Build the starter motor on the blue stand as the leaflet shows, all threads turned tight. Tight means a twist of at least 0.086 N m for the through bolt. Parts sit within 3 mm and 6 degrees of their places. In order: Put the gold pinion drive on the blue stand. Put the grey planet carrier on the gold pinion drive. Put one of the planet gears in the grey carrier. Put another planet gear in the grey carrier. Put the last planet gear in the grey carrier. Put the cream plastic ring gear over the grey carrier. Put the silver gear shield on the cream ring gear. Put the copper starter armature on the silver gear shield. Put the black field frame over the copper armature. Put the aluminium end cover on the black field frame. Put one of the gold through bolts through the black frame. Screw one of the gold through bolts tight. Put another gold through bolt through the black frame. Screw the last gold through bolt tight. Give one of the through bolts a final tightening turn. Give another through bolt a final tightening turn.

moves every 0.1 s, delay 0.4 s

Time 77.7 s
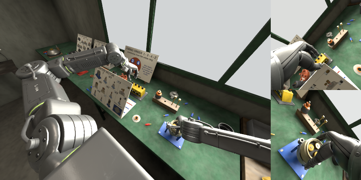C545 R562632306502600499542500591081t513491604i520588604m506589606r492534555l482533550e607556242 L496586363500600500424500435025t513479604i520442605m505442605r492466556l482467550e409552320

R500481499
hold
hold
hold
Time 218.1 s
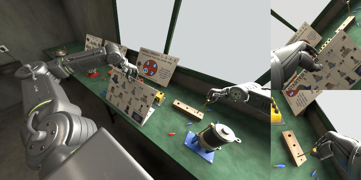C545 R613611336500600499523501597003t513527604i514549606m505537557r492534551l482533546e606544242 L495587361500600499424499436034t512484605i520438605m505437606r492466555l482467550e408552319

hold
Rt501505499r500501499l500500499
hold
hold
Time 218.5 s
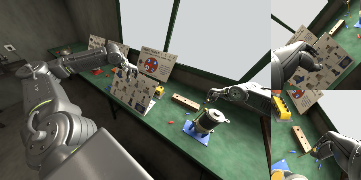C544 R614609339500600501523499597003t513527604i514549606m505537557r492534551l482533546e607545246 L496586364500600500423500436034t512484605i520438605m505437606r492466555l482467550e409552324

hold
hold
hold
hold
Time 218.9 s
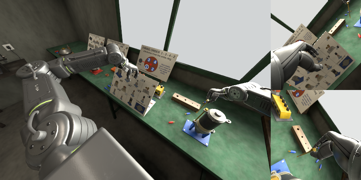C545 R614611337500600499523501597004t513527604i514549605m505537557r492535550l482534546e605545241 L496587363500600499424499436034t512484605i520438605m505437606r492466555l482467550e408552319

R501488496500498500500
R501474490500495500500
R502457485500492500500
R502447482500490500500
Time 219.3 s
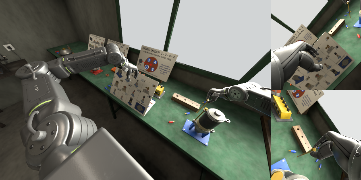C545 R614610337500600500523500597004t513527604i514549605m505537557r492535550l482533545e606544243 L496586363500600500424500436034t512484605i520438605m505437606r492466555l482467550e408552320

R502441482500488500500e508480479
R503439482500488500500e506479480 L500499499
R503438481500488501500e505481482
R503438480500488501500e503481483
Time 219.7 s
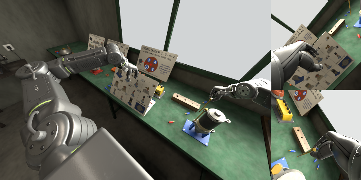C545 R614602335500600500517500598003t513527604i514549605m505537557r492535550l482533545e607542239 L496586363500600500424500436034t512484605i520438605m505437606r492466555l482467550e408552320

R503439477500486501500
R503442473500485500500
R505449464499486500500
R506460456499486501500
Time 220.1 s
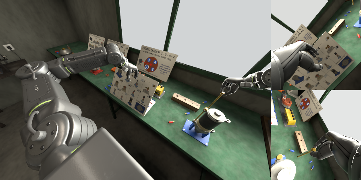C545 R615585330501600500506500600003t513527604i514549605m505537557r492535550l482533545e610535232 L496586363500600500424500436034t512484605i520438605m505437606r492466555l482467550e408552320

R508477447499487501500
R509495444500487501500e514505454
R508510451500489500500
R506517463499491501500
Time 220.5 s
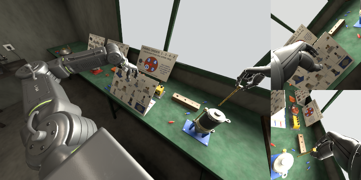C545 R616565321501600500489500599003t513527604i514549605m505537557r492535550l482533545e611530225 L496586363500600500424500436034t512484605i520438605m505437606r492466555l482467550e408552320

R503515478499494501500
hold
hold
hold
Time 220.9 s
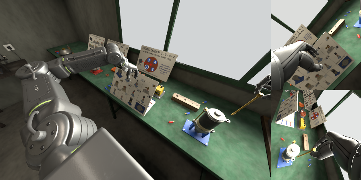C545 R619563305501600501476499597003t513527604i514549605m505537557r492535550l482533545e616530212 L496586363500600500424500436034t512484605i520438605m505437606r492466555l482467550e408552321

hold
hold
hold
hold
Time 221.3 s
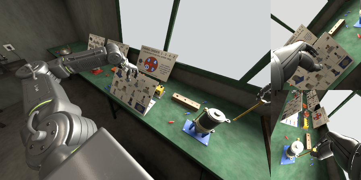C545 R619566301500600500472500596003t513527604i514549605m505537557r492535550l482533545e617533207 L496586363500600500424500436034t512484605i520438605m505437606r492466555l482467550e408552320

Rt501506499i500496499
hold
hold
hold
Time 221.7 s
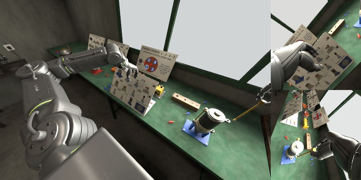C545 R619566301500600500472500596003t513527604i514549605m505537557r492535550l482533545e617533207 L496586363500600500424500436034t512484605i520438605m505437606r492466555l482467550e408552320

R498499502
R496499505
R496499506
hold
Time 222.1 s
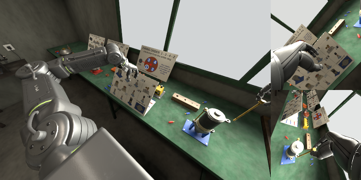C545 R619566301500600500472500596003t513528605i513550606m505537557r492535550l482533545e617533207 L496586363500600500424500436034t512484605i520438605m505437606r492466555l482467550e408552320

hold
hold
hold
hold
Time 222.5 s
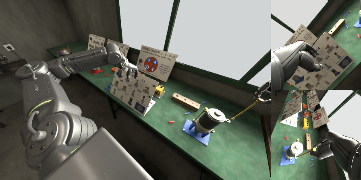C545 R618566303500600500472500596003t514528605i513550606m505537557r492535550l482533545e617533208 L496586363500600500424500436034t512484605i520438605m505437606r492466555l482467550e408552320

hold
R499499499
R497499500
hold
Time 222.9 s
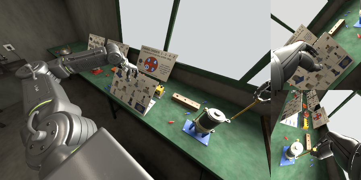C545 R618566303500600500472500596003t514528605i513550606m505537557r492535550l482533545e617533209 L496586363500600500424500436034t512484605i520438605m505437606r492466555l482467550e408552320

hold
hold
Rt500505498i501494498
hold
hold
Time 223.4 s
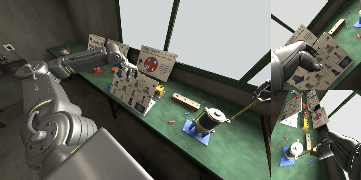C545 R618566304500600500472500596003t514528605i513550606m505537557r492535550l482533545e617533209 L496586363500600500424500436034t512484605i520438605m505437606r492466555l482467550e408552320

hold
R500503498
R500507498
R501510498
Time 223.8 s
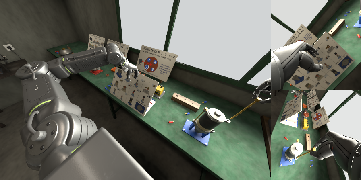C545 R617566304500600500472500596003t513527604i513549606m505537557r492535550l482533545e617533209 L496586363500600500424500436034t512484605i520438605m505437606r492466555l482467550e408552320

R501510498
R501509498
R500508498
R500507498
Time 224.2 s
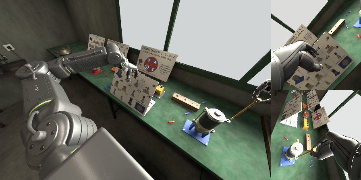C545 R617567304500600500472500596003t513527604i513549606m505537557r492535550l482533545e617533209 L496586363500600500424500436034t512484605i520438605m505437606r492466555l482467550e408552320

R499506498
hold
hold
R500502499
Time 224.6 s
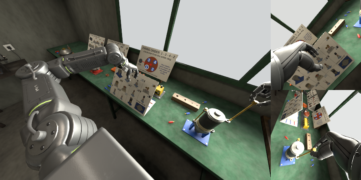C545 R618570304500600500472500596003t513527604i513549606m505537557r492535550l482533545e617534209 L496586363500600500424500436034t512484605i520438605m505437606r492466555l482467550e408552320

hold
hold
hold
R500497498
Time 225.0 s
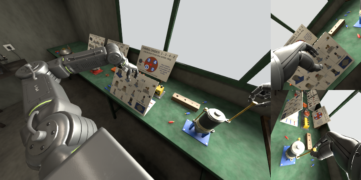C545 R618571304500600500472500596003t513527604i513549605m505537557r492535550l482533545e618535208 L496586363500600500424500436034t512484605i520438605m505437606r492466555l482467550e408552321

R500491498
R500487499
R500484499
R500487499
hold
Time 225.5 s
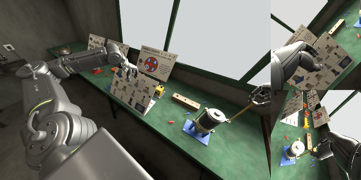C545 R618571304500600500472500596003t513527604i513549605m505537557r492535550l482533545e618535209 L496586363500600500424500436034t512484605i520438605m505437606r492466555l482467550e408552321

hold
hold
hold
hold
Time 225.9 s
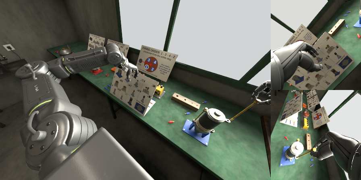C545 R618567304500600500472500596003t513527604i513549606m505537557r492535550l482533545e617534209 L496586363500600500424500436034t512484605i520438605m505437606r492466555l482467550e408552320

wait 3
R499499500
R499498501
hold
R499498501
hold
hold
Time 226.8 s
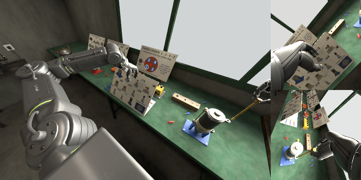C545 R618566304500600500472500596003t513527604i513549606m505537557r492535550l482533545e617533209 L496586363500600500424500436034t512484605i520438605m505437606r492466555l482467550e408552320

R500499499
hold
hold
R500503498
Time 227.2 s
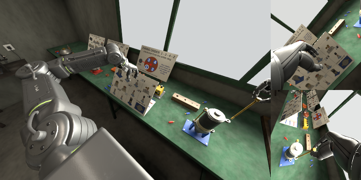C545 R618566304500600500472500596003t513527604i513549606m505537557r492535550l482533545e617533210 L496586363500600500424500436034t512484605i520438605m505437606r492466555l482467550e408552320

R500506498
R500509498
R500510498e500500499
R500509498t499505499e500500499
R500508498
R500506498
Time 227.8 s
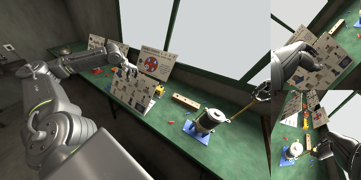C545 R618567304500600500472500596003t513527604i513549606m505537557r492535550l482533545e617534210 L496586363500600500424500436034t512484605i520438605m505437606r492466555l482467550e408552320

R500506498
hold
hold
R499501499
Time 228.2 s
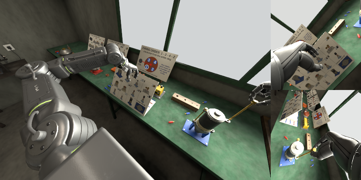C545 R618570304500600500472500596003t512527604i513549605m505537557r492535550l482533545e617534209 L496586363500600500424500436034t512484605i520438605m505437606r492466555l482467550e408552320

hold
hold
hold
Rt502506499
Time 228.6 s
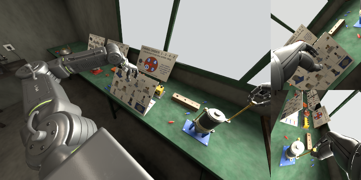C545 R618572304500600500472500596003t512527604i513549605m505537557r492535550l482533545e617535209 L496586363500600500424500436034t512484605i520438605m505437606r492466555l482467550e408552320

R500502498
R499508496501500499500
R498516495502500498500
R497526493503500498500
R496533493504500498500
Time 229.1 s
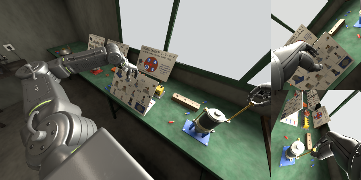C545 R618572304500600500472500596003t512527604i513549605m505537557r492535550l482533545e617535209 L496586363500600500424500436034t512484605i520438605m505437606r492466555l482467550e408552320

R497538494
R498539497
R499539498e502513501
R500536499
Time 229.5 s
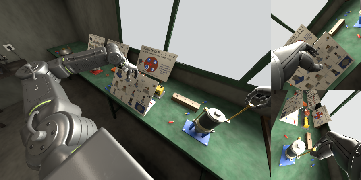C545 R617576303501600501472499596003t513527605i513549606m505537557r492535550l482533545e618537207 L496586363500600500424500436034t512484605i520438605m505437606r492466555l482467550e408552320

R499529499
R499521498
R499511498
hold
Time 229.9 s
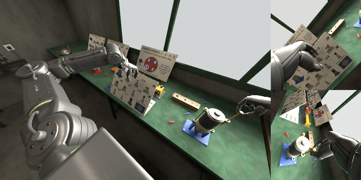C545 R617589303502600504472497596003t513527605i513549606m505537557r492535550l482533545e619542205 L496586363500600500424500436034t512484605i520438605m505437606r492466555l482467550e408552321

R500501499
Rt500505498i501495499
hold
hold
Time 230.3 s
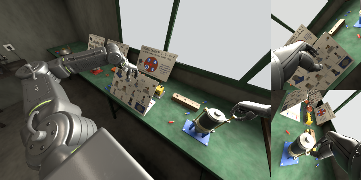C545 R617597302502600504472497596003t513527605i513549606m505537557r492535550l482533545e619545205 L496586363500600500424500436034t512484605i520438605m505437606r492466555l482467550e408552320

hold
hold
hold
R499506499
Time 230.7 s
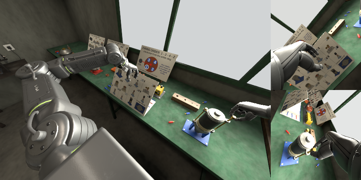C545 R617597303502600504472497596003t513527604i513549606m505537557r492535550l482533545e619545205 L496586363500600500424500436034t512484605i520438605m505437606r492466555l482467550e408552320

R499512499
R499515499
R500514498
R500511498
R500509498
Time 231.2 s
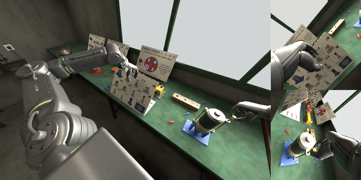C545 R617598303502600504472497596003t513527604i514549606m505537557r492535550l482533545e619545205 L496586363500600500424500436034t512484605i520438605m505437606r492466555l482467550e408552320

R500505499
R500504499
hold
hold
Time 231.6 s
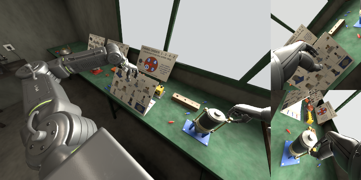C545 R617602303502600504472497596003t513527604i514549606m505537557r492535550l482533545e620547206 L496586363500600500424500436034t512484605i520438605m505437606r492466555l482467550e408552320

hold
hold
R500501498
R500499498
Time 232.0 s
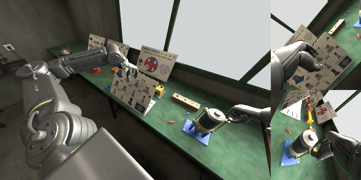C545 R617603303502600504472497596003t513528604i514549606m505537557r492535550l482533545e620548206 L496586363500600500424500436034t512484605i520438605m505437606r492466555l482467550e409552321

R500496498
R500495498
R500495498
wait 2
R500498499
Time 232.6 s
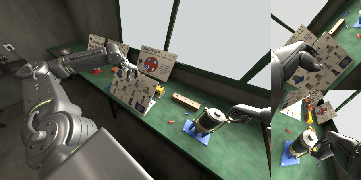C545 R617603303502600504472497596003t513528604i514549606m505537557r492535550l482533545e620547206 L496586363500600500424500436034t512484605i520438605m505437606r492466555l482467550e408552321

hold
hold
hold
R499499498501500500500
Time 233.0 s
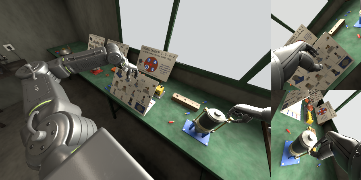C545 R617602302502600504472497596003t513528604i514549606m505537557r492535550l482533545e620547206 L496586363500600500424500436034t512484605i520438605m505437606r492466555l482467550e408552320

R499499498503500500500
R500499498
hold
hold
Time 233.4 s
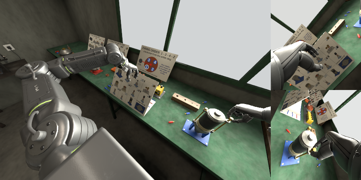C545 R617602303502600504472497596003t513528604i514549606m505537557r492535550l482533545e620547206 L496586363500600500424500436034t512484605i520438605m505437606r492466555l482467550e408552320

hold
hold
hold
hold
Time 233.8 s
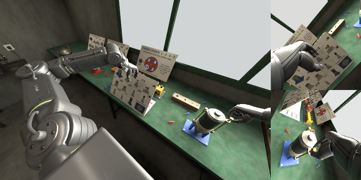C545 R617601302502600506472495596003t513528604i514549606m505537557r492535550l482533545e620547205 L496586363500600500424500436034t512484605i520438605m505437606r492466555l482467550e408552320

R499500498502500500500
R499501498503500500500
hold
R499500498502500500500
hold
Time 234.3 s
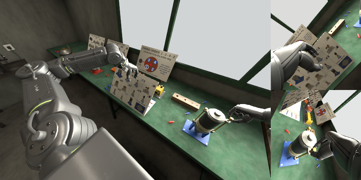C545 R617601302502600506472494596003t513528604i514549606m505537557r492535550l482533545e620548205 L496586363500600500424500436034t512484605i520438605m505437606r492466555l482467550e408552320

hold
hold
R500500498
hold
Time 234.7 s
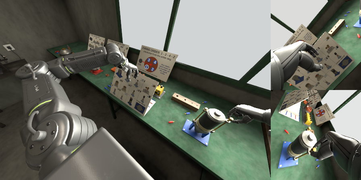C545 R617602302502600509472492596003t513528604i514549606m505537557r492535550l482533545e620548203 L496586363500600500424500436034t512484605i520438605m505437606r492466555l482467550e408552320

Rt502505499
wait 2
R499501499
R499504499
R499506499
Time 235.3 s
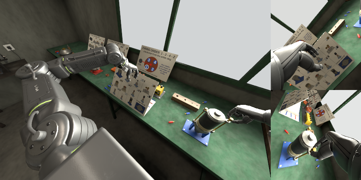C545 R617602302502600509472492596003t513527604i514549606m505537557r492535550l482533545e620548203 L496586363500600500424500436034t512484605i520438605m505437606r492466555l482467550e408552320

R500506499
R500504499
R500502499
Rt499504499
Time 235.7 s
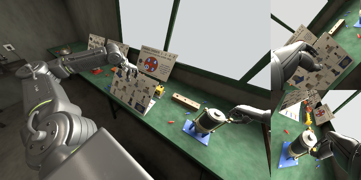C545 R617602302502600509472492596003t514527604i514549606m505537557r492535550l482533545e620548203 L496586363500600500424500436034t512484605i520438605m505437606r492466555l482467550e408552320

hold
hold
R501499500495501501500t500509497i501490496m500500499
R501498501490505502500t501513496i502486494m500500498r499500499l500501499e498491516
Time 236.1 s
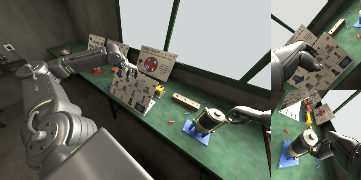C545 R617604302502600509472491596003t514528604i514549606m505537557r492535550l482533545e620549203 L496586363500600500424500436034t512484605i520438605m505437606r492466555l482467550e408552321

R501498501490521503500r499501498
R500498501494539502500t501513496m500500498l500501498e496471509
R499498498498553501500m500500498r500501498
R499498498500559500500
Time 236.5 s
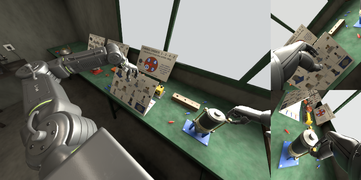C545 R617604302502600509472492596003t514528604i514549606m505537557r492535550l482533545e620549204 L496586363500600500424500436034t512484605i520438605m505437606r492466555l482467550e408552321

R500498498501561500500
R500498499501562499500e493489528
R500498499501563499500
R500498499501563498500e487491544
